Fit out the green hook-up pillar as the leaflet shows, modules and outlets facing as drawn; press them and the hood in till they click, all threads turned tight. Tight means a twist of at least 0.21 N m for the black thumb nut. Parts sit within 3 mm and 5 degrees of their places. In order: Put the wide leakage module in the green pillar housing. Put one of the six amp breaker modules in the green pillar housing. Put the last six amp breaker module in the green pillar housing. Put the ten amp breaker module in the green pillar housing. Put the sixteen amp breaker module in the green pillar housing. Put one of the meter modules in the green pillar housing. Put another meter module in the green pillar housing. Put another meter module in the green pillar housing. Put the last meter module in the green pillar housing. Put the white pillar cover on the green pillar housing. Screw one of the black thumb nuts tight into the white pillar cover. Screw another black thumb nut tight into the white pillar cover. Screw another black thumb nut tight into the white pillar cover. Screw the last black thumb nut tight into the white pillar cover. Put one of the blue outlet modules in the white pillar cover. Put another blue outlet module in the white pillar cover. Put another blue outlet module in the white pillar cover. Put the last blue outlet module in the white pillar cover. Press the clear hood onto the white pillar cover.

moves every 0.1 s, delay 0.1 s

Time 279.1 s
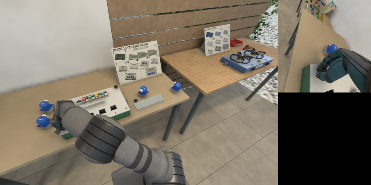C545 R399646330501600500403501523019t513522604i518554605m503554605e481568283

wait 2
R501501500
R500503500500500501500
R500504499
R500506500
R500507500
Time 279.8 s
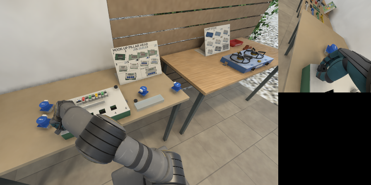C545 R399646330500600501403500523019t513522604i518554605m503554605e481568283

R500500501
R500499500
hold
hold
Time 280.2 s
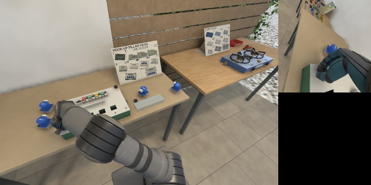C545 R399646330500600501403500523019t513522604i518553605m503554605e481567283

hold
hold
R501498500
R501497500
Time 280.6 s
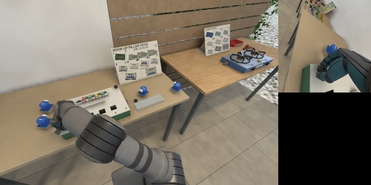C545 R399646330500600501403500523019t513522604i518553605m503554605e481567283

R500497500500500499500
R499497500501500499500
hold
hold
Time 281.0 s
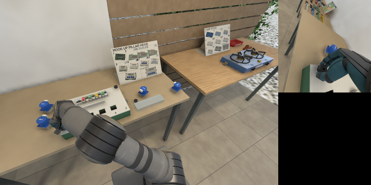C545 R398646330501600501403501522019t513522604i518554605m503554605e481567282

hold
hold
R500500500
R500502501
R501504501
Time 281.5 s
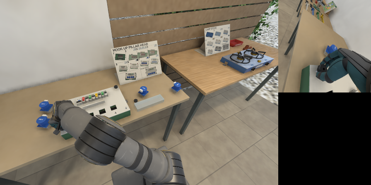C545 R398645330501600501403501523019t513522604i518554605m503554605e481567282

R501505501
R501505501
R501505501t502516496m501495499
R501505501
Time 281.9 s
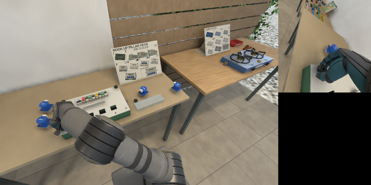C545 R398647330501600501403501522019t513522604i518554605m503554605e480568283

R501506501
hold
hold
hold
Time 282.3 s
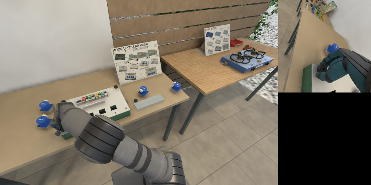C545 R398648330501600501403501523019t513522604i518553605m504554605e480568283

R500502501499507499500
R500502501499516499500
R500503501500525500500
R500503501500532500500
R501503502501535500500
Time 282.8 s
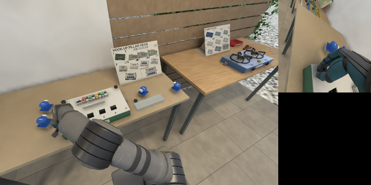C545 R398648330502600501406502535019t513522604i518553605m504554605e479569280

R500502502501535500500
R500501501501526501500
hold
hold
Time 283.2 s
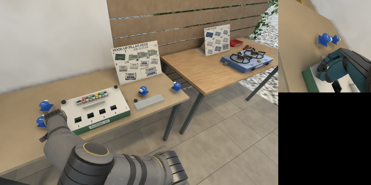C545 R398648331502600500426501567019t513522604i518553605m504554605e474575267

hold
R501502501
hold
Rt502513497i499493498m500496498
R502500501t501504499i500498499m500499499
R503499502499499501500t500499500i500501500m500501500
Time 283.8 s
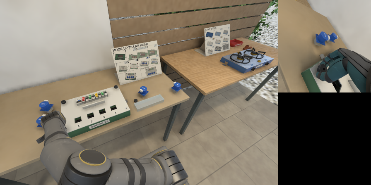C545 R398648330501600501428500570020t513522604i518553605m504555605e474576266

R501499503t500499500i500501500m500501500
R498499505t500498500i500501500m500502500e497503502
R489499503t500498500i500502500m500502500
R481499502t500495500i500507500m500506500
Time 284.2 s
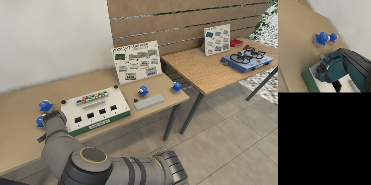C545 R398648331500600500428500569025t513518605i518555605m504556605e475575266

R476500506t500493499i500510500m500509500
R477500513
R486500520
R497499524t500504500
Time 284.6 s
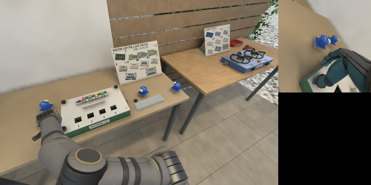C545 R391648334501600500428501569047t515505604i518565605m504565605e470581269

R510499523t497506500
R520499519t493508500
R527500509t488508500
R529501498
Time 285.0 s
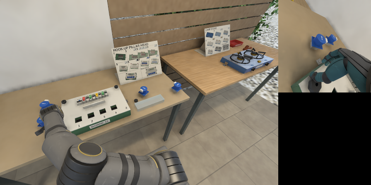C545 R393648338500600500428500570037t527516603i518565605m504566605e471581272

R520502485t482493502
R506503475t486485502
R490501477t492487501
R481500485t497491500
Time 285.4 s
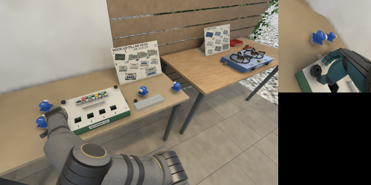C545 R397648334500600500428500569038t505515604i518565605m504566605e473576269

R478500498t502494500
R479500509t505498500
R487500518t508504501
R496499525t508510501
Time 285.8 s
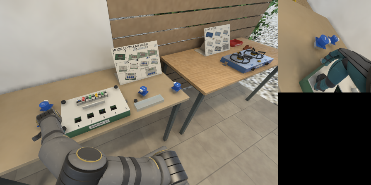C545 R391649333501600500428501569054t507500604i518565605m504566605e471580269

R509500525t504514500
R520500521t498517500e505492506
R526500510t493517500e510486497
R528501500t488513500
